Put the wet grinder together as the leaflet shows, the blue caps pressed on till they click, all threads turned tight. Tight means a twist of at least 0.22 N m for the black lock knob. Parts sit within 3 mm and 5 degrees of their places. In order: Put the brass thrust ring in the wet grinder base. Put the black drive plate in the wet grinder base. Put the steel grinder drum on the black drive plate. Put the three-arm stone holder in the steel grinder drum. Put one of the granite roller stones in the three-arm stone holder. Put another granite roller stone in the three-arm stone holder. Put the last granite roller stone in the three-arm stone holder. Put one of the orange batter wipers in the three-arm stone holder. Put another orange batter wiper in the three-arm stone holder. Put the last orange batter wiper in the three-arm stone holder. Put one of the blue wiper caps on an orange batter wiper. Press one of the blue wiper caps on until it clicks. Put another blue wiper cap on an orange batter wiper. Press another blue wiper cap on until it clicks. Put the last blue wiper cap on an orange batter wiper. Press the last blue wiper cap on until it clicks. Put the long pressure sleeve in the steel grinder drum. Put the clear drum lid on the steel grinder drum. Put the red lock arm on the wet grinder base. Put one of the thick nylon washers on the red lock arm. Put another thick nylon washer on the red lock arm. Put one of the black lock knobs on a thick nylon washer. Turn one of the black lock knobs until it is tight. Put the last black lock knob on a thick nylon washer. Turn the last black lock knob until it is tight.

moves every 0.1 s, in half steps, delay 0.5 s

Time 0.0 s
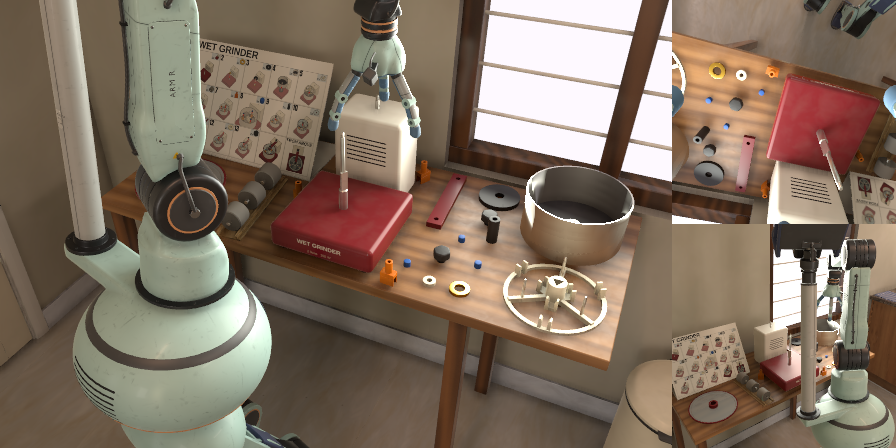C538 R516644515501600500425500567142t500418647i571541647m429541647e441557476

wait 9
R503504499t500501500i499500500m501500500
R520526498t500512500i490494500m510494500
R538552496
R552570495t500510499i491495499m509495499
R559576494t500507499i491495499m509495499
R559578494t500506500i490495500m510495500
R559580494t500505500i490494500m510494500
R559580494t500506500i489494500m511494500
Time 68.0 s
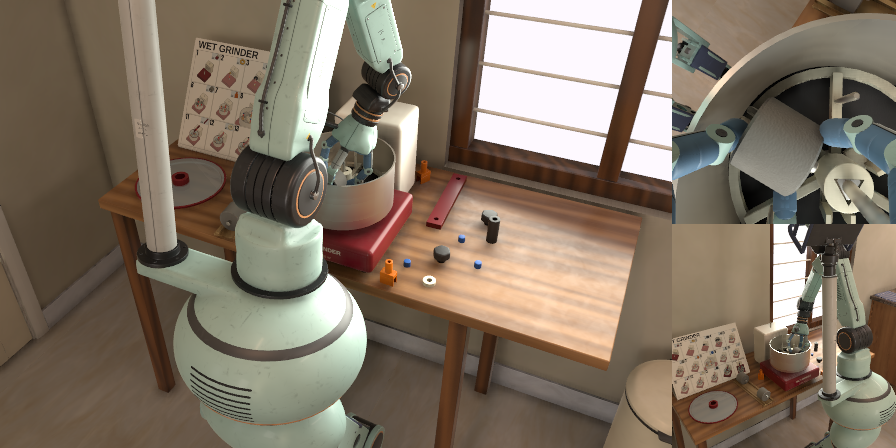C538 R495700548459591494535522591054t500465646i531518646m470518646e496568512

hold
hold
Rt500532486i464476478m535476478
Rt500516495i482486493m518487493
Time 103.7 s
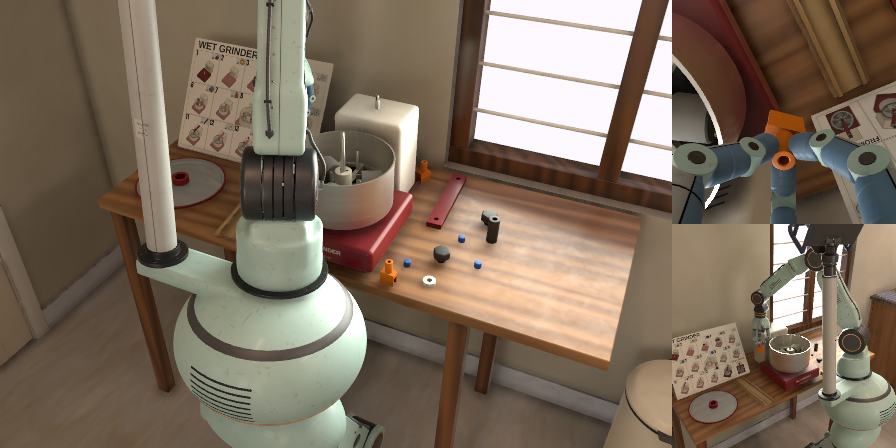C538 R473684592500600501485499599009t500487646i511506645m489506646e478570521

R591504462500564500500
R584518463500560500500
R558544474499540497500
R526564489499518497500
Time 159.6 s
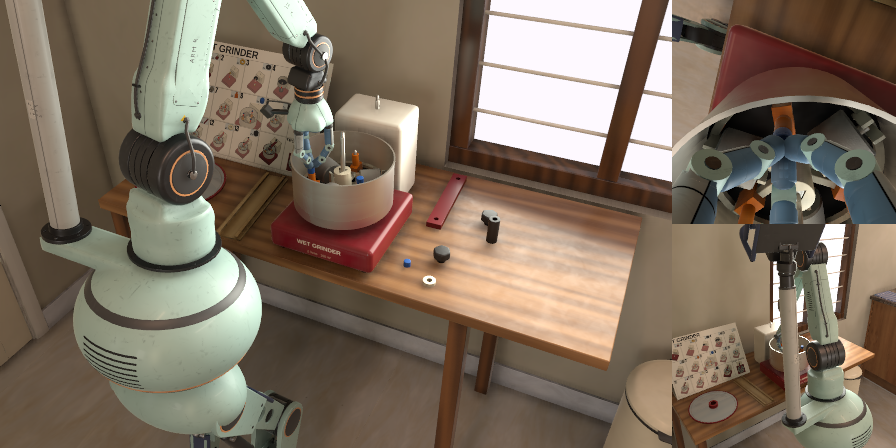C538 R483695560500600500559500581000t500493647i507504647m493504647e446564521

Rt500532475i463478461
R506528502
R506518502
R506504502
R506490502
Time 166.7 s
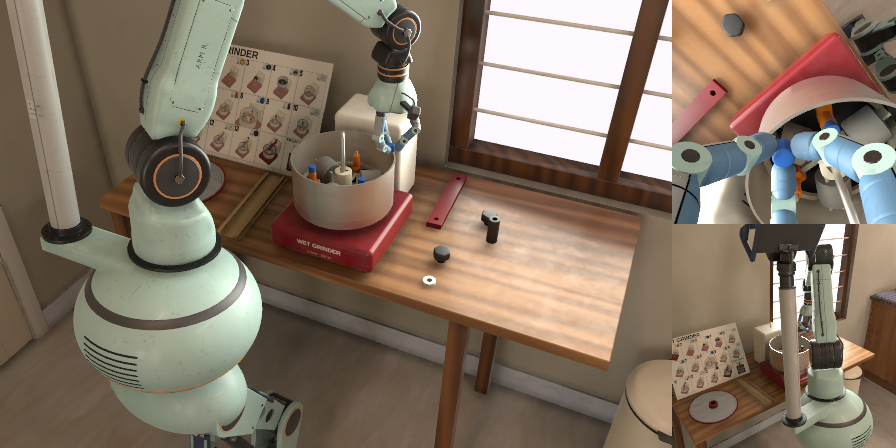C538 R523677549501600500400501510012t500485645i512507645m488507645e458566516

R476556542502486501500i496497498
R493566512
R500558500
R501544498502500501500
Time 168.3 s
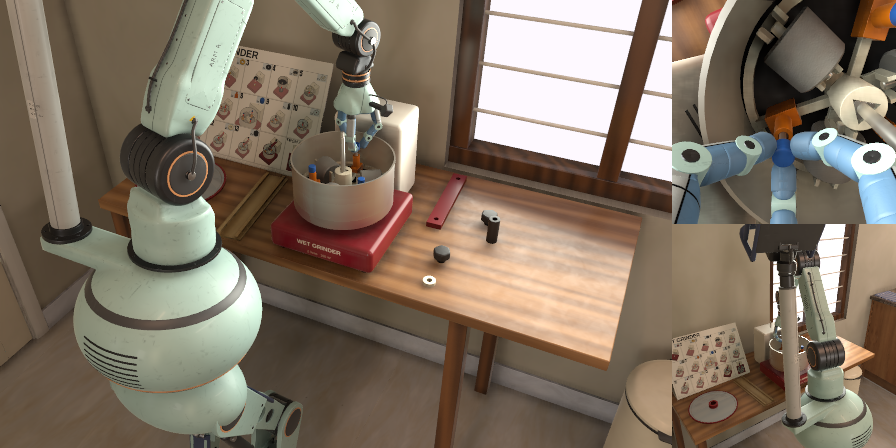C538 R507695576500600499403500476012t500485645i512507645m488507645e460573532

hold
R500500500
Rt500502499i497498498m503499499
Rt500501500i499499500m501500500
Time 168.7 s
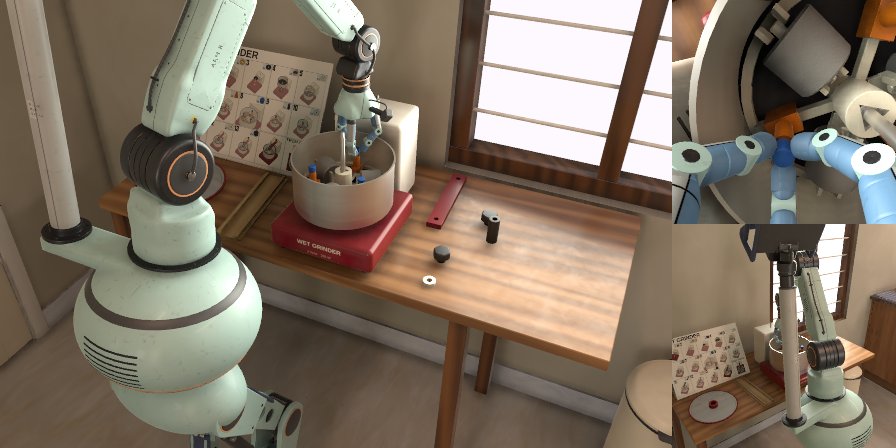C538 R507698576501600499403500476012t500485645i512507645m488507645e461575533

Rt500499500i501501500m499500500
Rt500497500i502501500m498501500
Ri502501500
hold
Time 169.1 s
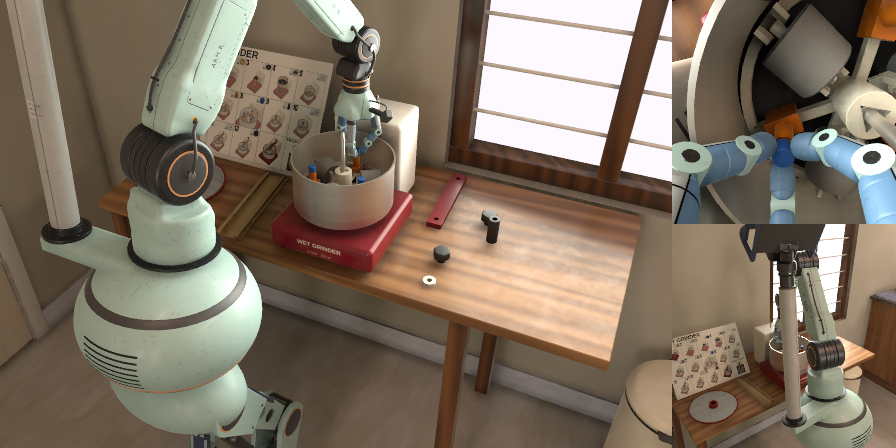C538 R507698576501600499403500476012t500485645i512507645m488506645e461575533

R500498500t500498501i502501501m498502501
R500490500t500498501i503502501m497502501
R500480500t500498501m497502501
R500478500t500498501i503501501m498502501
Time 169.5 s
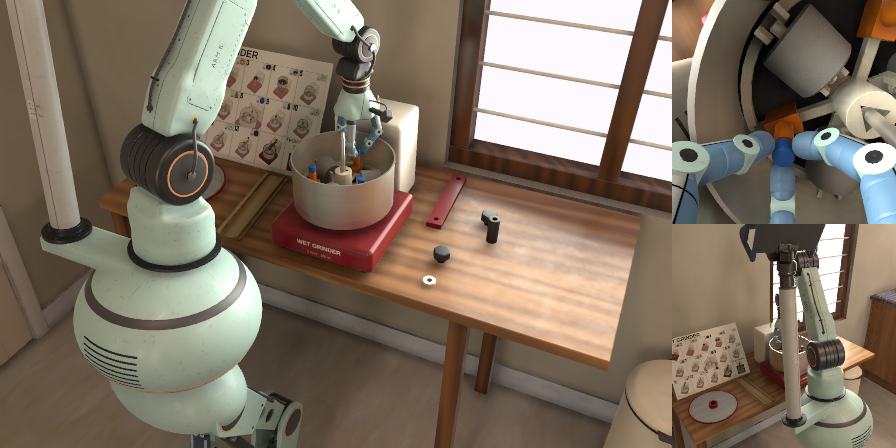C538 R507698576501600499403500476016t500483645i513508645m486507645e461575533

R502482501
R502490501
hold
Rm499500500
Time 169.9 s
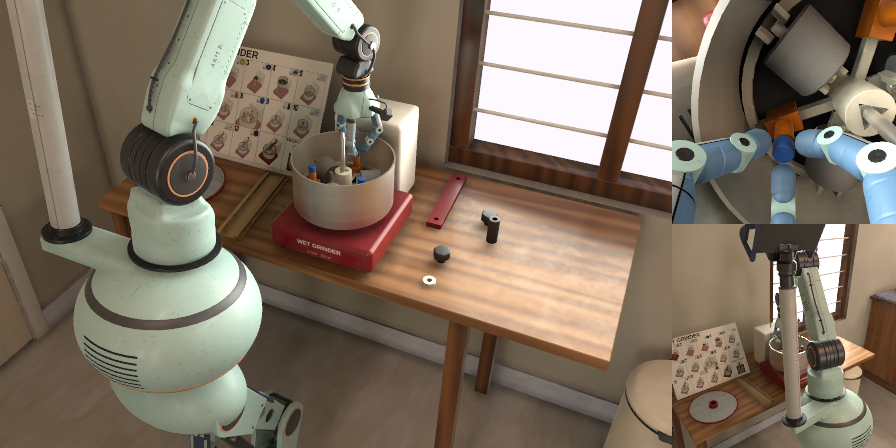C538 R507697576501600499403500476021t500481646i516509646m484509646e461574533

Rt500505500i496498500m504498500
hold
Rt500506500i496498500m504498500
Rt500505500i496498500m504497500
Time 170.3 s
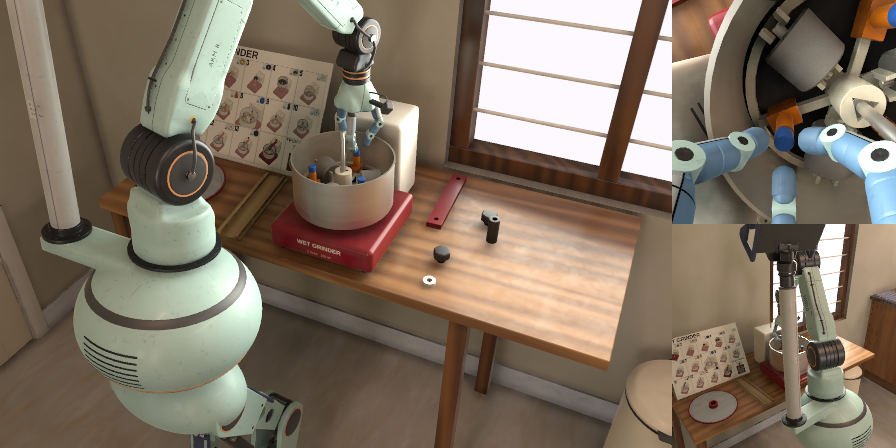C538 R508693576501600499403500476025t500479647i518510646m483510646e460573531

Rt500505500i496498500m504497500
Rt500505500i496498500m504497500
Rt500505500i495498500m505497500
Rt500505500i495497500m505498500
Rt500505500i495497500m505497500
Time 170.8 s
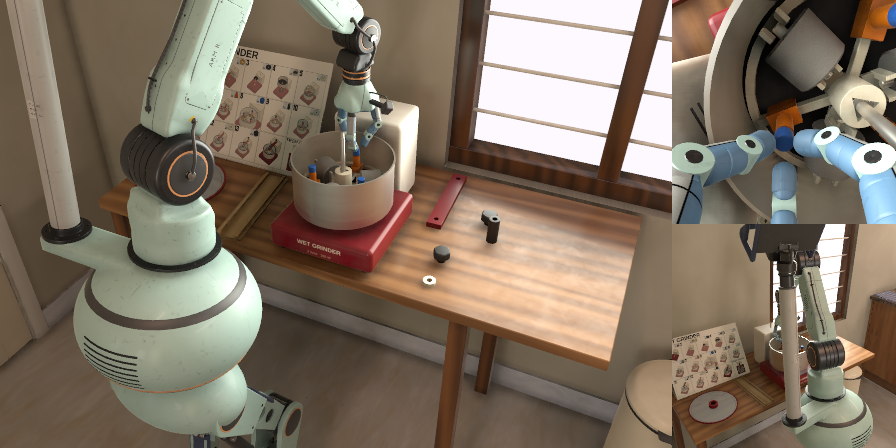C538 R508693576501600499403500476015t500485647i514508647m486508647e460573531

Ri495497500m505497500
R500504500t500504498i496497498m504497498
R500512500t500506497i494496496m507496496
R500518500
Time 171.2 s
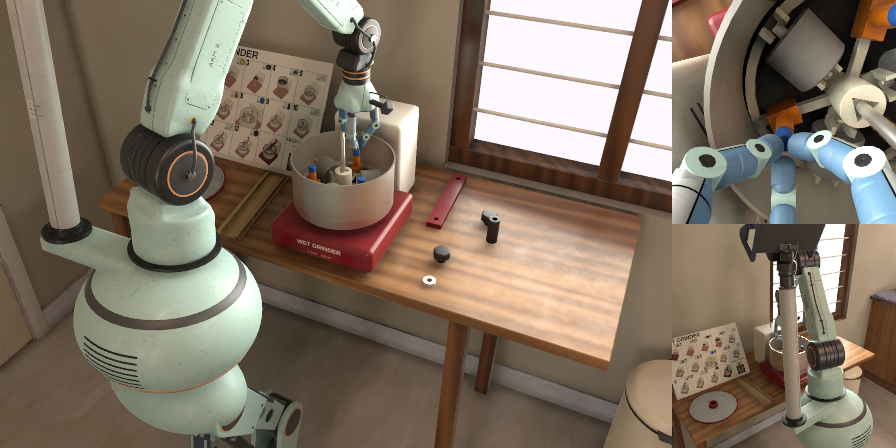C538 R508693576501600499403500476004t500491647i509506647m491505647e460573531

R500518500i494496497
R500524500t500509496i491495495m510495495
R501530498
R501532498
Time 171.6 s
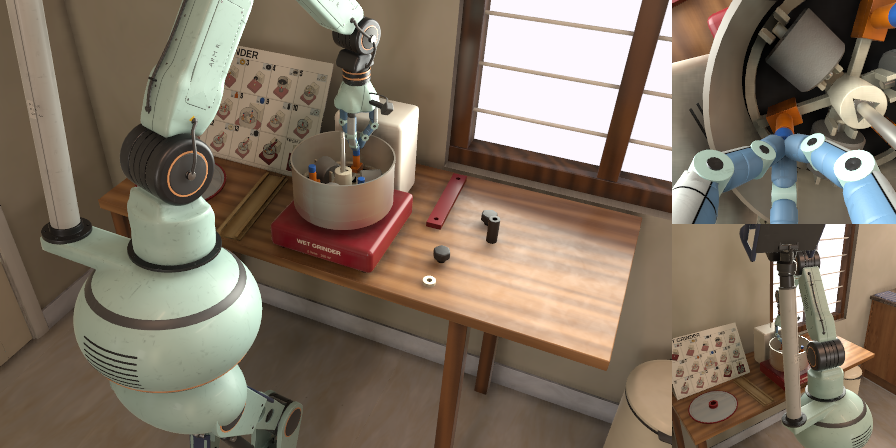C538 R508694576501600499403500476000t500493648i507504648m493504648e460573531

hold
hold
R502520496
R502508496
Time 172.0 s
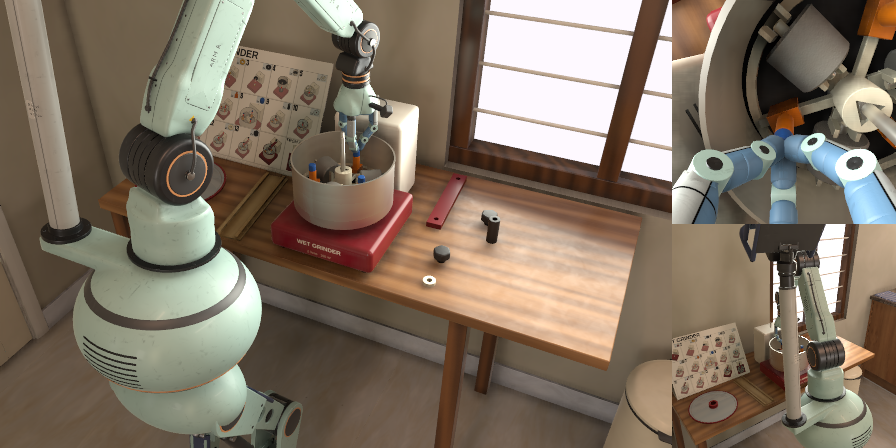C538 R507695577501600500403501476000t500493648i507504647m493504647e461574532

R501496498
R501478498
R505450498i491494495
R515432495500502500500m510493494
R543442485500508500500t500501498i497497497m503497496
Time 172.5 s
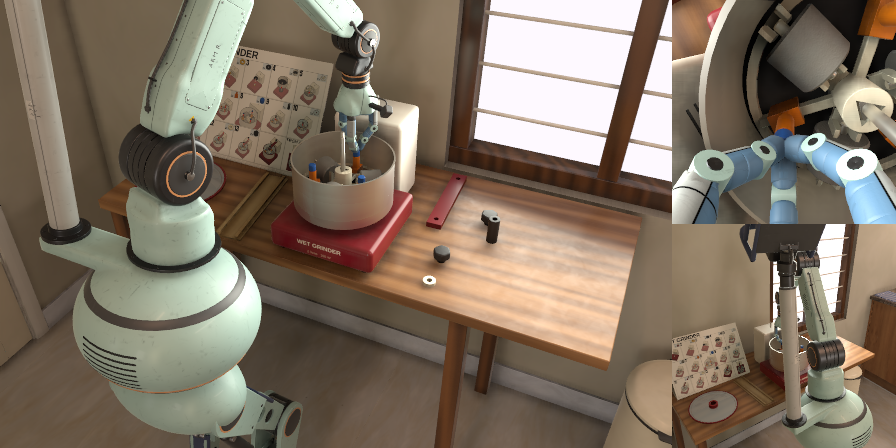C538 R508695577501600500403501476000t500494648i507504647m493504647e461574532

R574466476500514500500t500488499i508504499m492504498
R592488470500516500500t500482499i516509499m484509499
R595502469500516500500t500482500i516509501m484509501
R595514469498518499500i511506501
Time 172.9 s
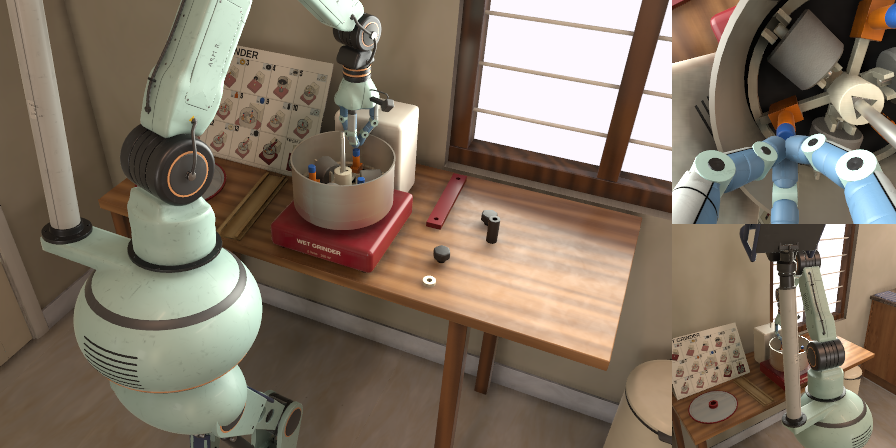C538 R508690577501600499403500476000t500494647i506505647m494505648e459572530

R592524470498518499500t500495500
R589536472501518498500i502501500m498501500
R585544472501516498500
R580552472501516498500
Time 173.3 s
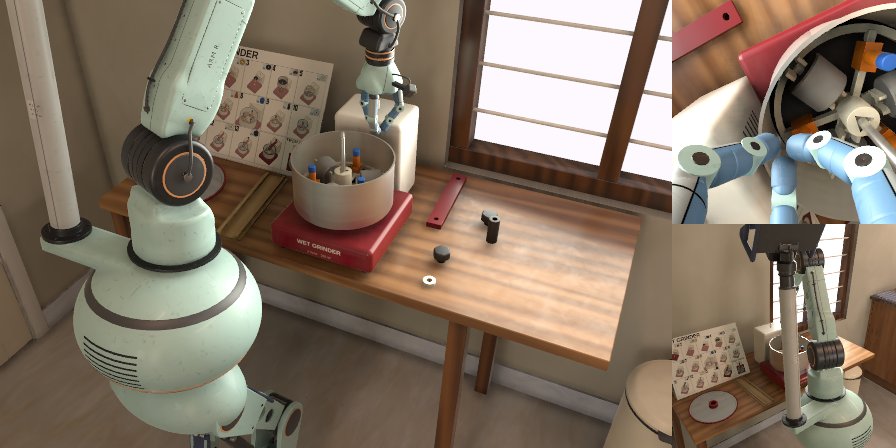C538 R522681572500600500401500485013t500484646i512507646m488507646e463572527

R577556475501518498500
R575560474499518497500
R574560476499516497500
R574560476501516498500
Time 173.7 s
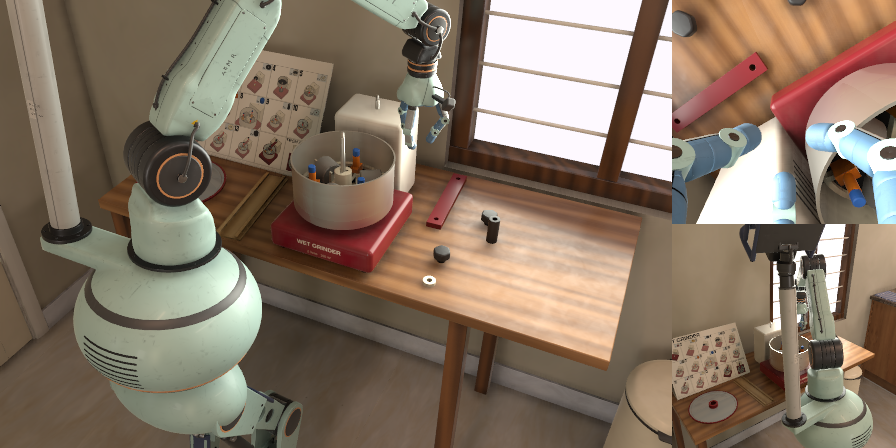C538 R543686565500600499400500499037t500473647i523513647m477513647e476581528

R573560476501516498500
R570558477501516498500
R564552481501514498500
R552540484501512498500
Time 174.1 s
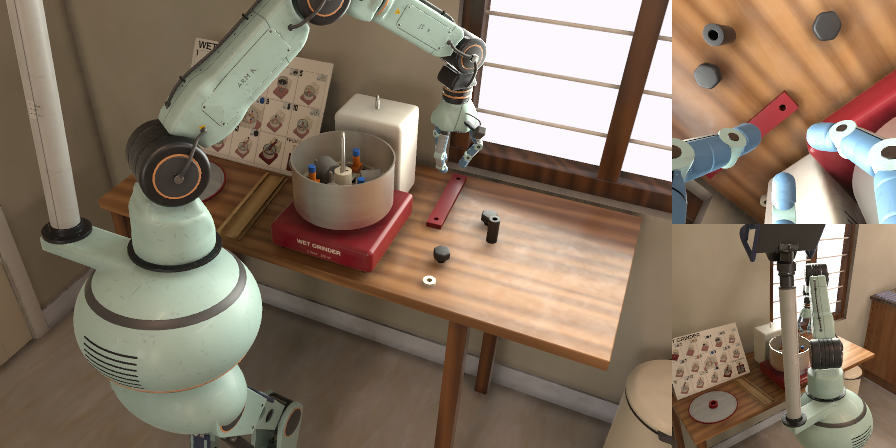C538 R560699559500600499401500511038t500473647i523513647m477513647e490593529

R535528488501508498500
R518514492
hold
hold
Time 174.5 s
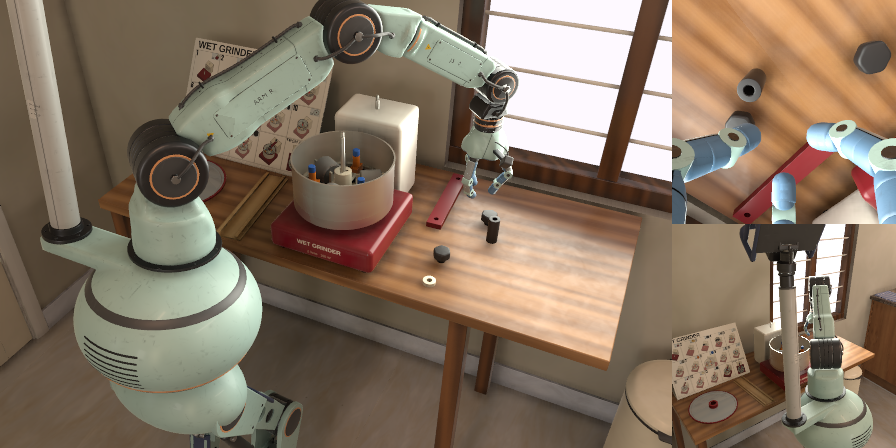C538 R576712553500600499403500524038t500473647i523513647m477513647e502610527

hold
R499524502
R499544502497500501500
R499546502
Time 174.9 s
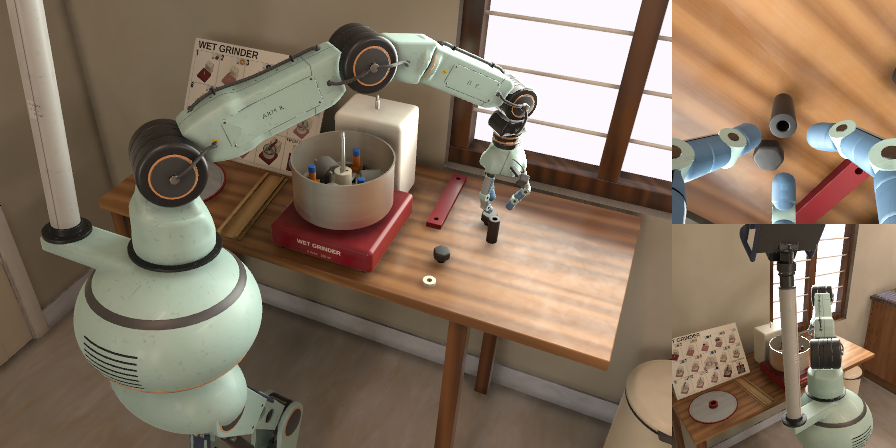C538 R584718551500600500405501530038t500473647i523513647m477513647e508621525

R500536500
R500530500
R500526500
R500518500
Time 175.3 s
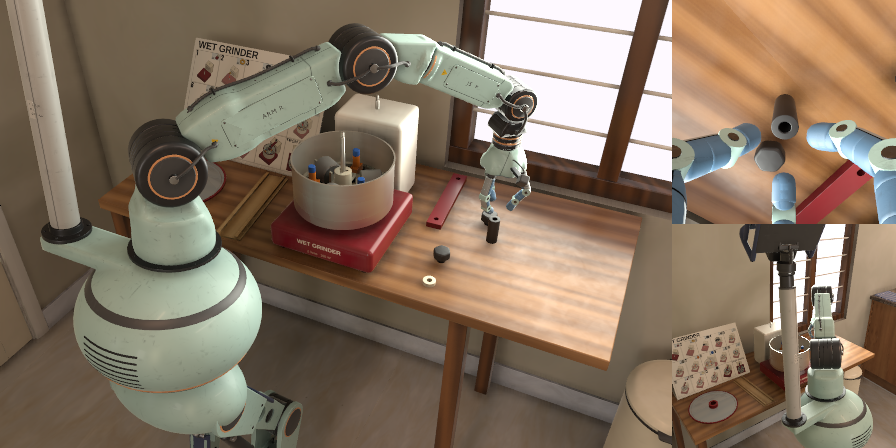C538 R584720551501600500404501530038t500473647i523513647m477513647e508622526

hold
hold
Rt500506500i494497500m506497500
Rt500504500i498499499m502499499
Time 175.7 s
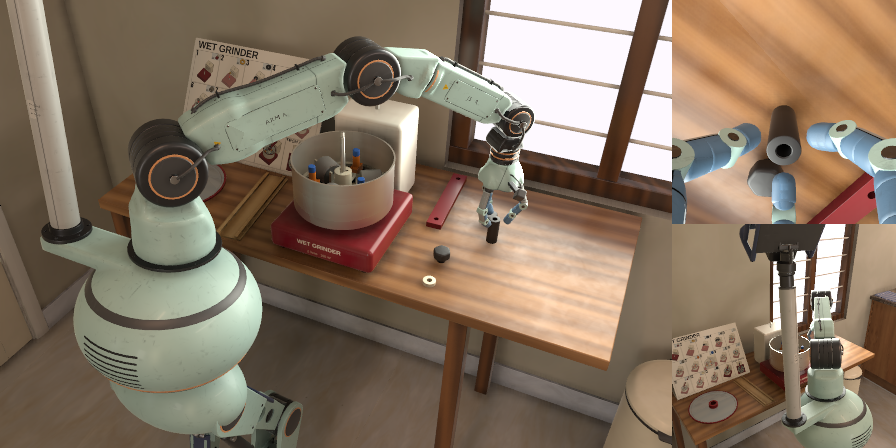C538 R584729551500600498404501530038t500473647i523513647m477513647e509628526

Rt500505498i492496497m508496497
Rt500505500i496497500m505497500
Ri497498501m503498501
Ri498499501m502499501
Rt500499500i496498500m503498500
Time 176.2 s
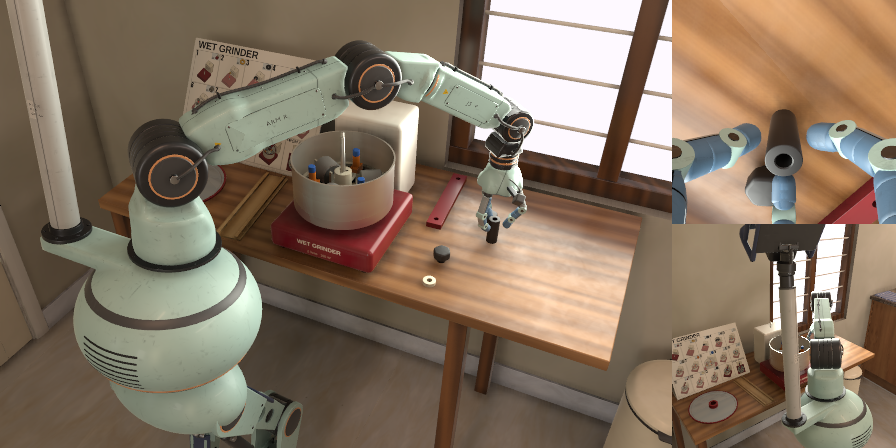C538 R584731551500600498404501530036t500474647i523513647m478513647e510629527

Rt500503499i496497498m504497498
Rt500507497i492495496m508495496
Rt500510496i490494494m511495494
Rm510495495
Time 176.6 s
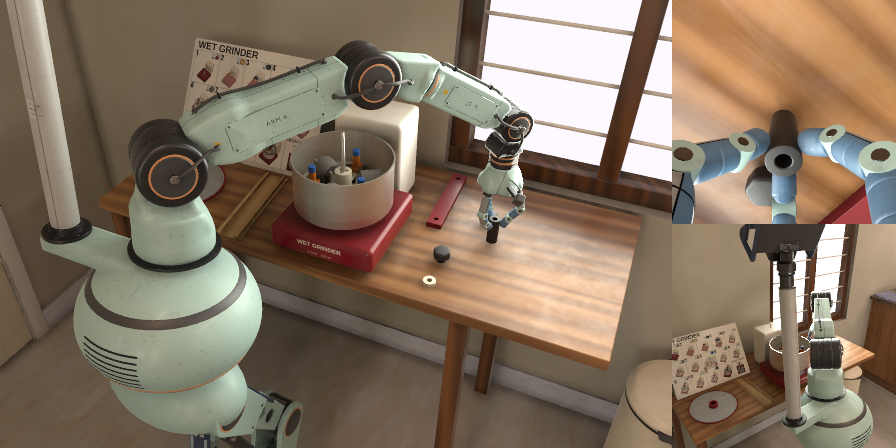C538 R584731551500600498404501530023t500481646i517510646m484510646e510629527

hold
hold
R500482500
R500458500
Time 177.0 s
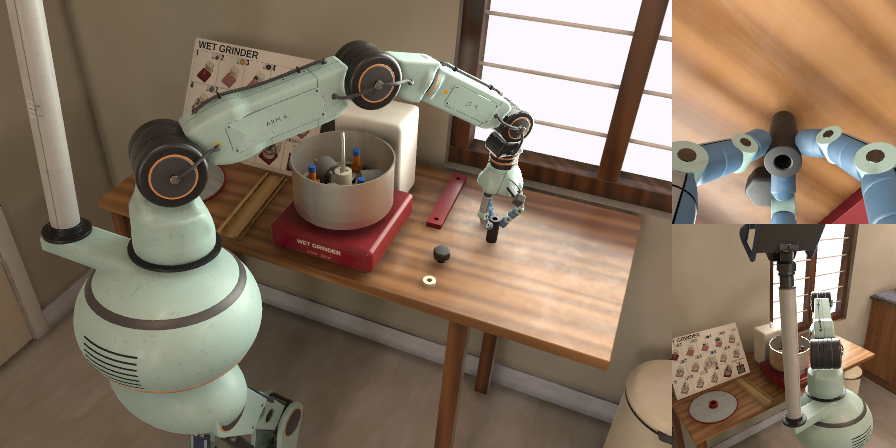C538 R584731551500600498404501530019t500482646i515509646m485508646e510629527

R500430500
R498410499
R491398501
R480398502500502500500
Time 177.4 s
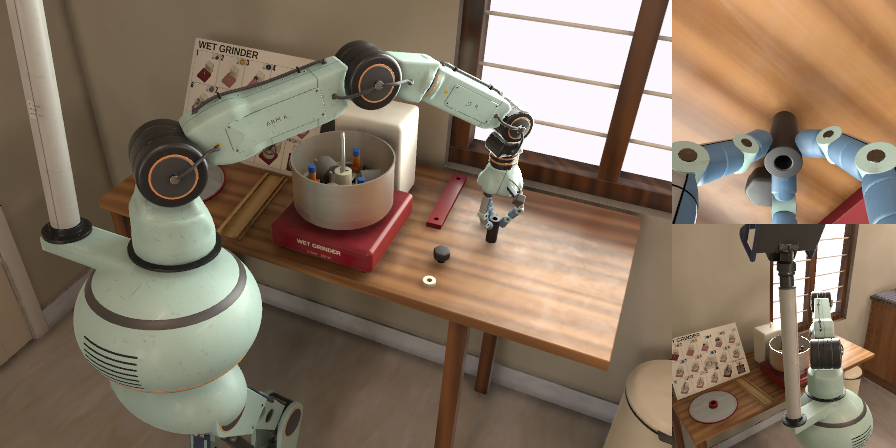C538 R584731551500600498404501530018t500482646i515509646m486508646e510629527

R461404506
R441414508499504502500t500509495i489493494m510493494
R425428510499504502500t500510495i489492494m511493494
R414438510500504500500t500511495i487491493m513492493
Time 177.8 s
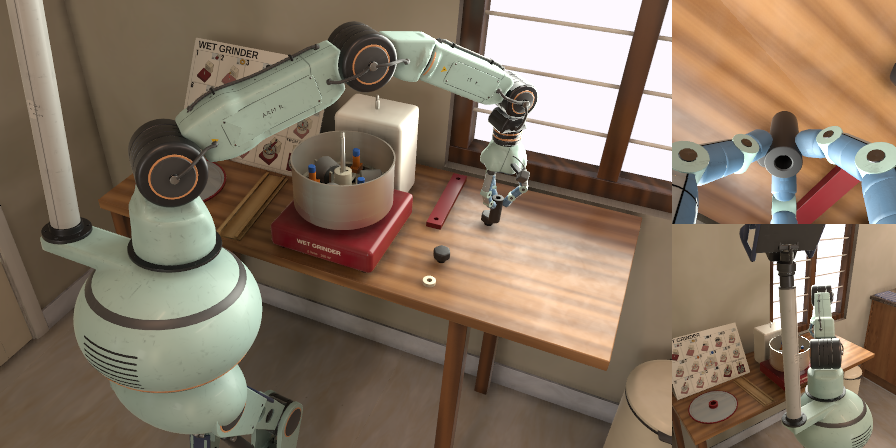C538 R584714551501600499405501530018t500482646i515509646m486508646e507620526

R407448512499506502500t500512495i486491492
R405452511499506502500
R404456513499504502500
R404454513499506502500
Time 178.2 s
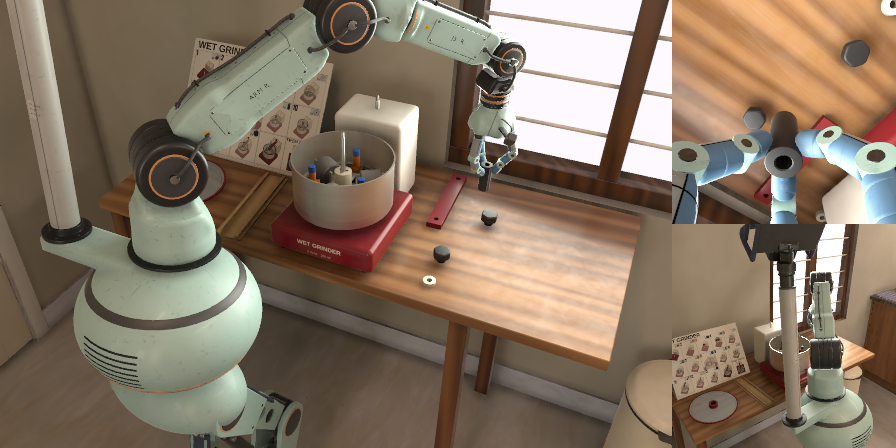C538 R574694552501600499405501532018t500483646i515509646m486508646e498602525

R404454513499506502500
R405456511499504502500
R405454511499504502500
R404454513499506502500
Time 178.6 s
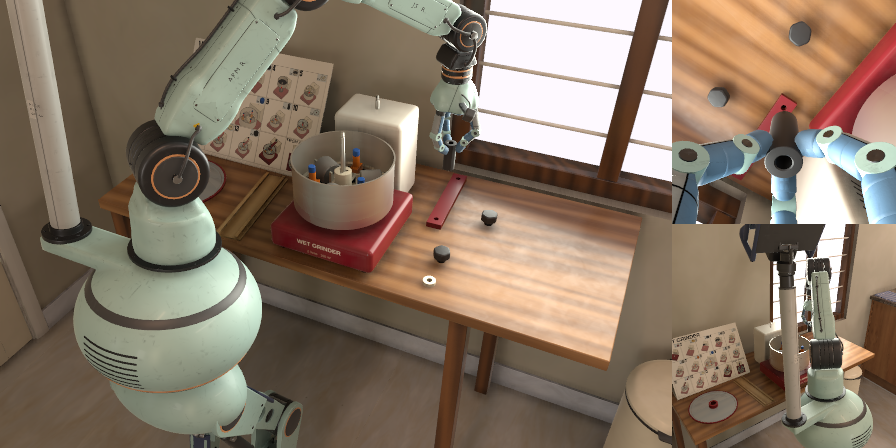C538 R554682555501600499407502536018t500483646i515509646m486508645e482584524

R401454514499506502500
R404454513499506502500
R410458513499504502500
R416464511499504502500
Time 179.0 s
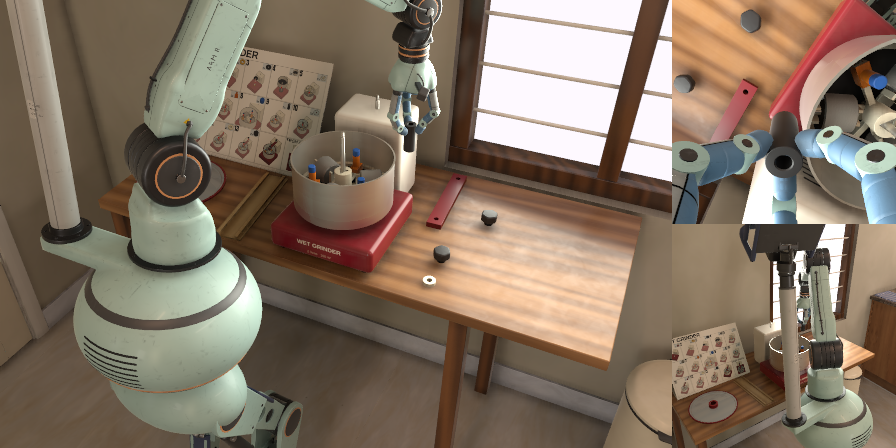C538 R533672558501600499408502539018t500483646i515509646m486508646e465571521

R441492508
R467516506501502503500
R490518504t500510495i489492493m510493494
R497506501t500508496i491493495m508494496
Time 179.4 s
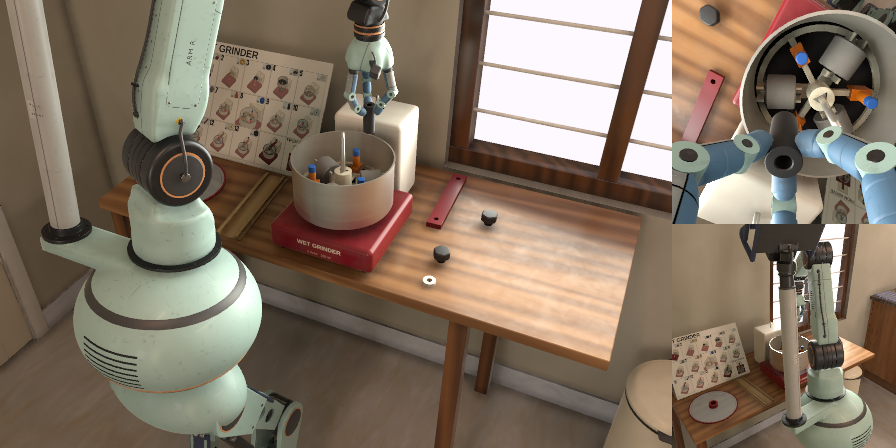C538 R511662561501600498410502543018t500483646i515509646m486508646e449563515

hold
hold
hold
hold
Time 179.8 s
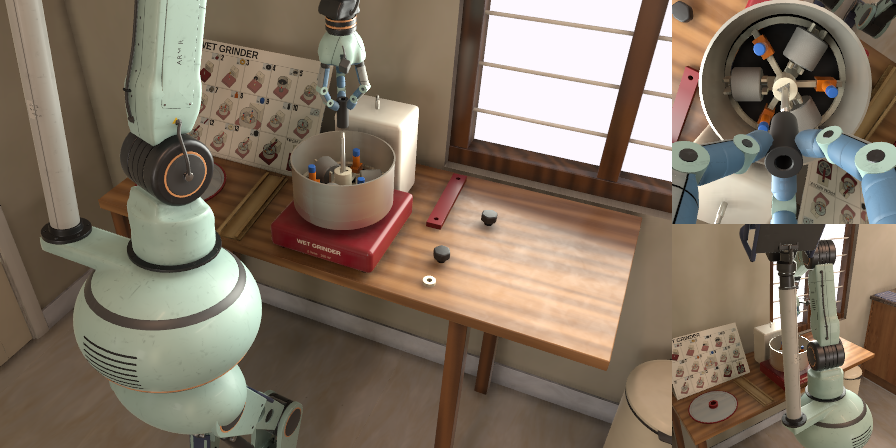C538 R500661562501600498411501545018t500483646i515509646m486508646e440560511

R502500501
hold
R502500501
hold
hold
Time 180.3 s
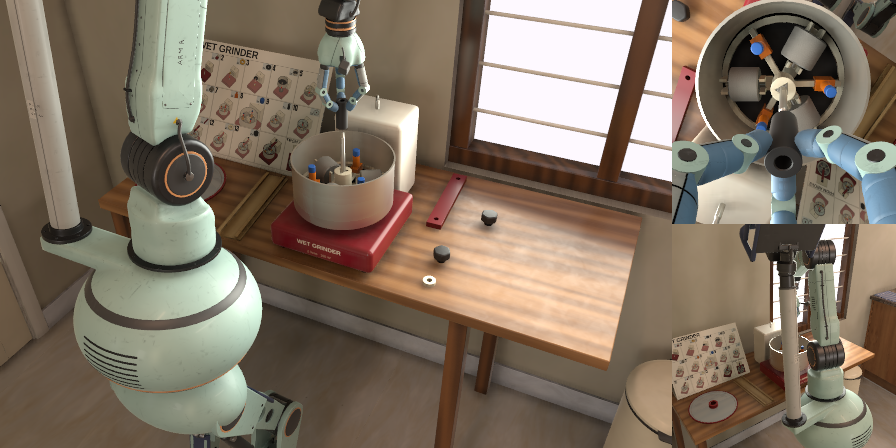C538 R500662562500600499411501545018t500482646i515508646m486508646e441560511

hold
R499508497
R498516495499500497500
R498522495
R499526497
R500534500
R500540500
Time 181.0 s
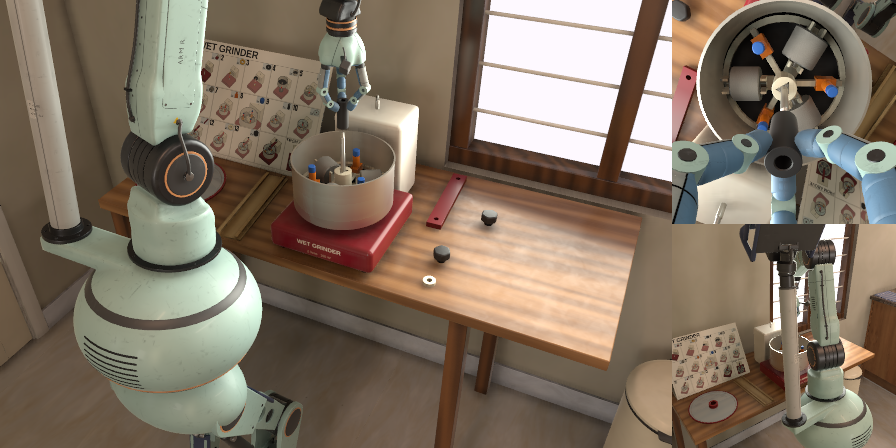C538 R500662562500600499411501545018t500482646i515508646m486508646e441560511

R500558500
R500572500
R500570500t500509496i491492495m509494495
R500556500t500511495i490491494m511493494
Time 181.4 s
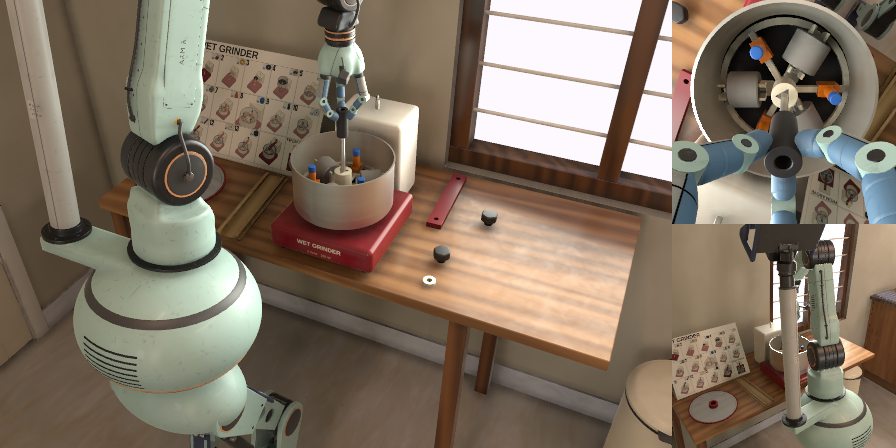C538 R500667561501600498411502545018t500482646i515508646m486508646e442561512

R498538499t500512494i488491493m512492493
R500524500i487491493m513492493
R500512500
Rt500512494
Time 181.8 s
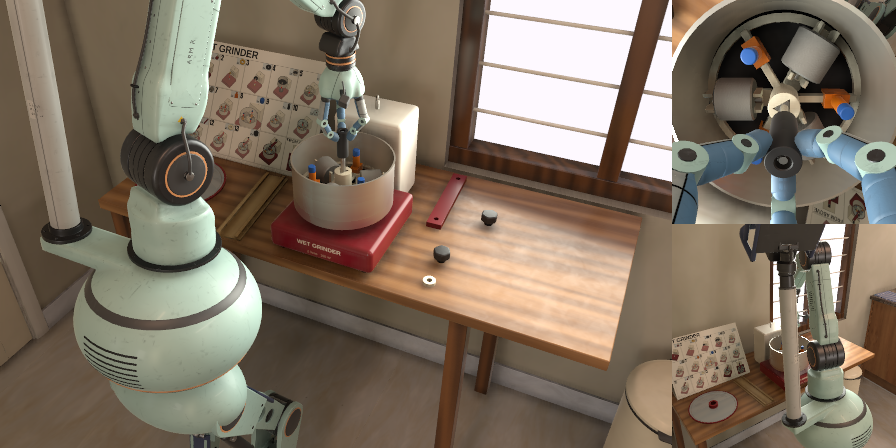C538 R500681561501600498411502545018t500482646i515508646m486508646e447563517

hold
Rt500508496i491493495m507494496
Rt500506497i494495497m505496497
Rt500502499i498498499m502499499
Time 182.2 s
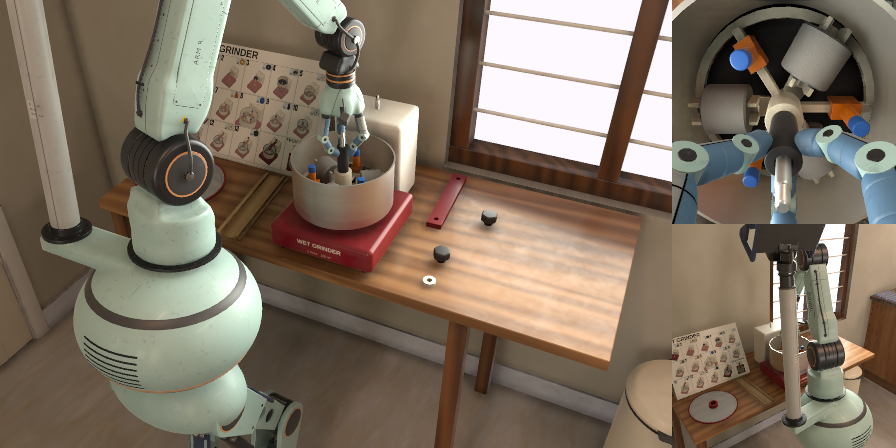C538 R500688561501600498411502545018t500483646i516508646m486508645e451565521

Rt500499500i501501500m500501500
Rt500497500i503502500m498502500
Rt500496500i504502500m496502500
hold
Ri502502500m496502500
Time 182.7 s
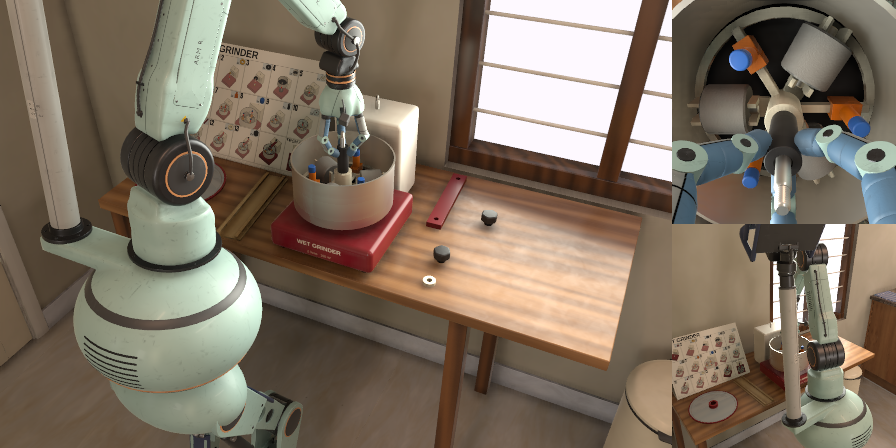C538 R500688561501600498411502545020t500481646i516508646m486508646e451565521

Rt500498500i502502500m497502500
Rm497502501
Rt500498501i501501501
hold
hold
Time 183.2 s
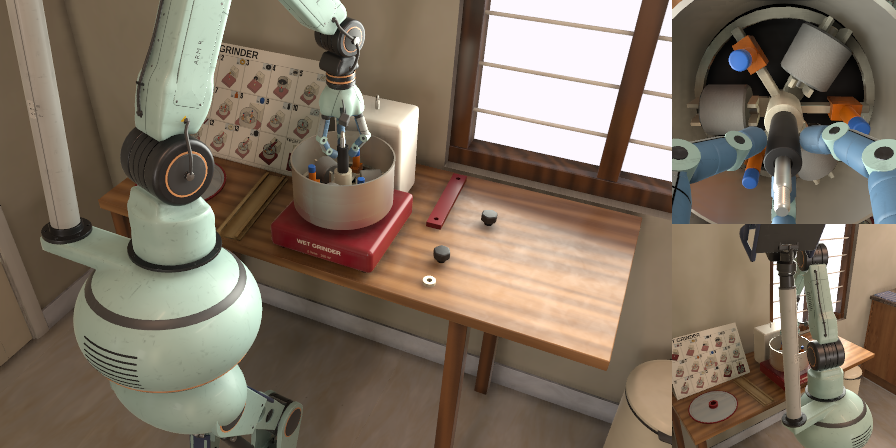C538 R500689561501600498411502545028t500477646i520510646m482510646e451565521

hold
R500468500
R500432500
R492410503
R481410510t500495500i505503500m495503500
R456436523500498500500t500489500i510506500m490506500
